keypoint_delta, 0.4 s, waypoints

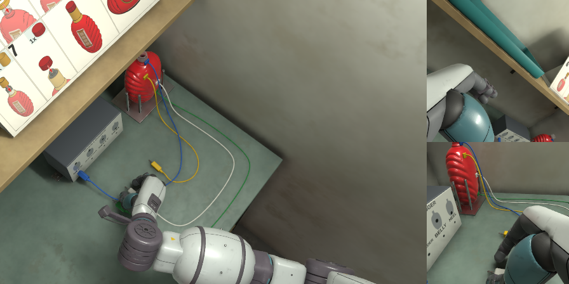R -68 1245 391, -43 83 36, 64 0 77, 12, tips 21 35 153, 23 81 155, 9 54 93. L -225 917 25, 45 27 85, 89 -11 -43, 119, tips 21 13 152, 30 -130 154, 6 -130 154. Camera 2073, 11 91 39, 99 -12 0

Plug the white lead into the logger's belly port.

R511512487496499496502499503t500500500i500500500m500500500 L501500500t500500500
